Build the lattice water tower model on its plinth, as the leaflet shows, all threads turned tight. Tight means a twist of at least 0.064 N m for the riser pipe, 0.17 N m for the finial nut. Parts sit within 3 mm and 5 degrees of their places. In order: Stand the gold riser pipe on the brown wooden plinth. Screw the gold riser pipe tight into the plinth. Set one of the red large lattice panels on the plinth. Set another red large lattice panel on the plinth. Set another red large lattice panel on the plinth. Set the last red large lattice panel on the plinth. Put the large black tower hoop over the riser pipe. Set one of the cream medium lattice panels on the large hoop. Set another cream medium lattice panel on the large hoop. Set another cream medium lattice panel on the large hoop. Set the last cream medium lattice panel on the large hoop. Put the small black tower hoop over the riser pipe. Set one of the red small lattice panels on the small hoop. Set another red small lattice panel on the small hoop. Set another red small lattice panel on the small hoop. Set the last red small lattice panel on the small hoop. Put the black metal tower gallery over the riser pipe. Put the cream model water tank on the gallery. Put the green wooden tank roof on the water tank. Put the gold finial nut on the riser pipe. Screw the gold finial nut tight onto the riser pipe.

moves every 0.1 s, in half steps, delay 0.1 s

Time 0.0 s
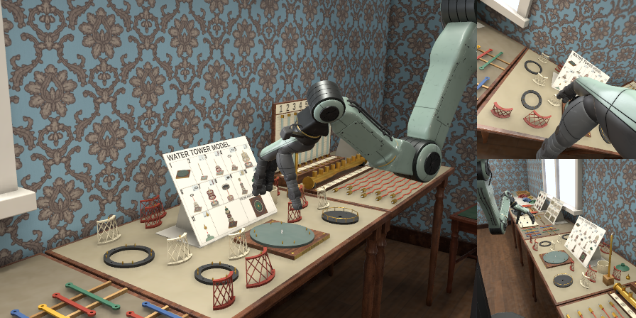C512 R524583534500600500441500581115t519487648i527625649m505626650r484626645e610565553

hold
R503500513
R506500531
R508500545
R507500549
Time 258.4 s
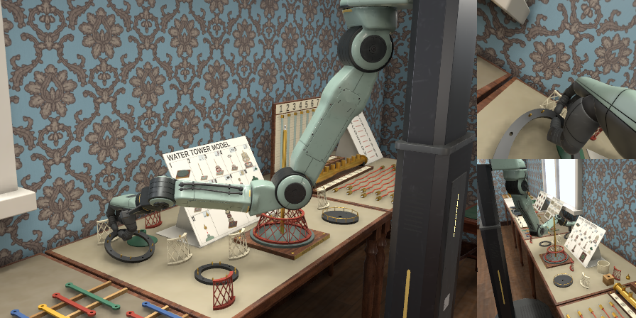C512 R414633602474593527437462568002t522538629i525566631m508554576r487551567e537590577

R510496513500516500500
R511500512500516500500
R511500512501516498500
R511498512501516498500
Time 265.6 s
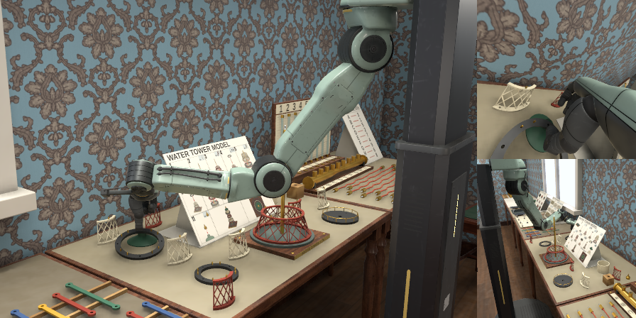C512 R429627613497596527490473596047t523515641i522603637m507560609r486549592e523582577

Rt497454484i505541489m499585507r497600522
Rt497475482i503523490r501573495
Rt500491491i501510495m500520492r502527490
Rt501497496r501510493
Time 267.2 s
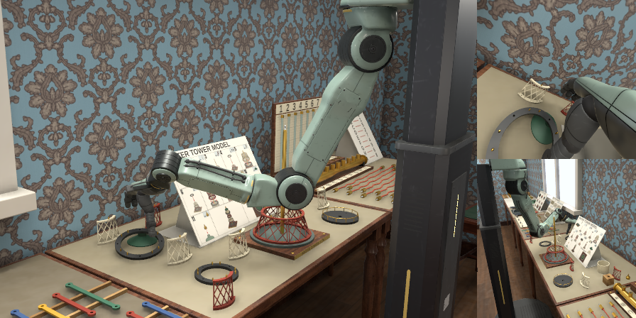C512 R430624607491598520446478581115t519469637i527642638m505643639r484643635e539591579

R502496488495464493500t500511504i500492503m500495501
R503496490494464495500t500501500i500499500m500499500
R503498490494466495500i500502499m500501500
R502498488495466493500t500495498
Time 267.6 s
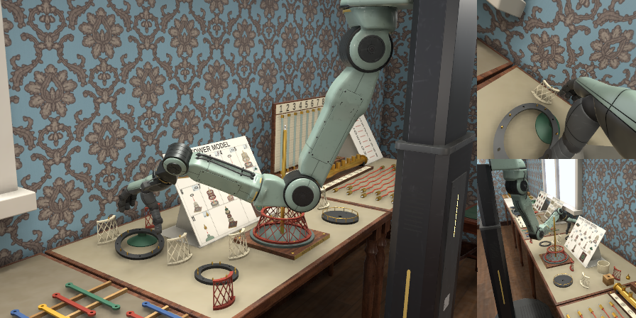C512 R430623604491599514424484563115t519474639i527639639m505640640r484643635e544593581

R502500488495464493500
R500502490495464493500
R500502490495464493500
R502502488492466494500
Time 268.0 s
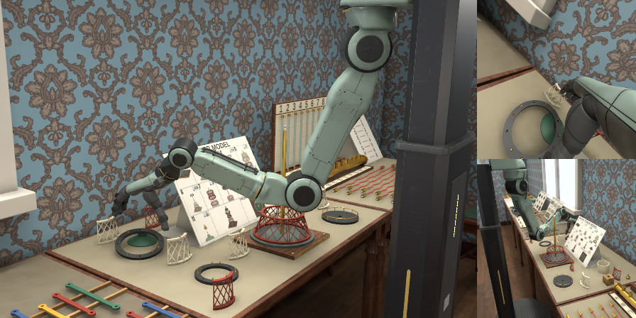C512 R430623601493599508409491540115t519470638i527642638m505642639r484643635e546594584

R502504488492466494500
R500504487495464493500
R500508487495464493500
R500510487495466493500
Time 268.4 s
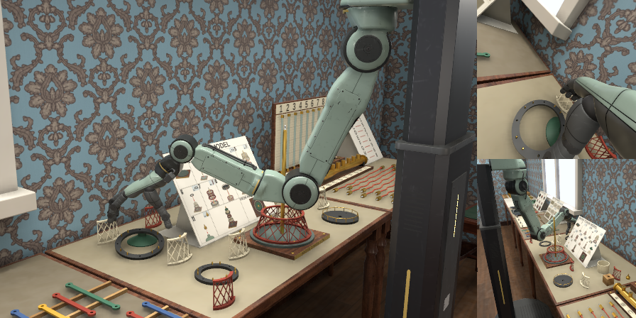C512 R431624598497600503401497514115t519470638i527642638m505642639r484643635e545594586

R500514487495468493500
R500516490495472496500
R501516493497480497500
R501516498497488497500
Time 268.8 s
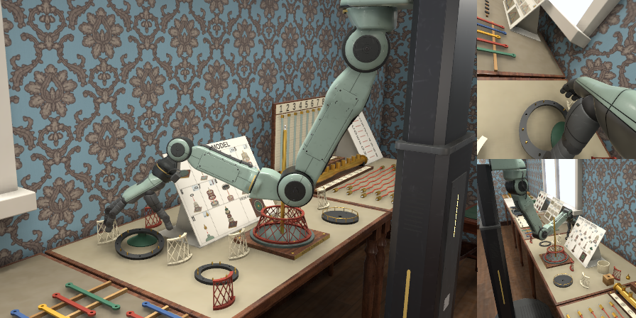C512 R431628595501600500401501490115t519470638i527642638m505642639r484643635e542592589

R500510500498494499500
hold
hold
hold
R502514501500496500500
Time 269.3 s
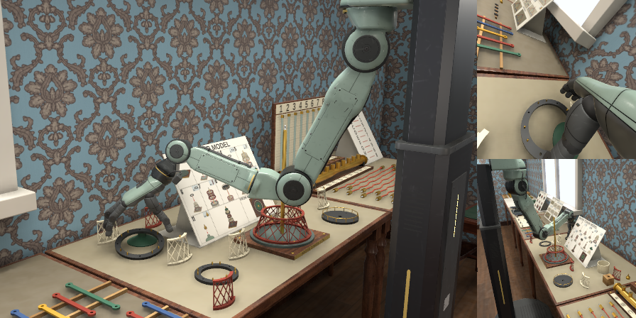C512 R431629595502600499401502486115t519470638i527642638m505642639r484643635e541592590

R500528503500494500500
R499534502500494500500
R499532502499494502500
R500530503499494502500
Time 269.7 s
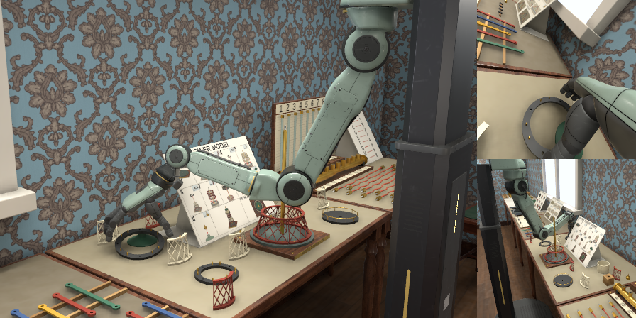C512 R431633595502600499401502483115t519470638i527642638m505642639r484643635e542592590

R500526503500496500500
R500514503500498500500
hold
R500500500
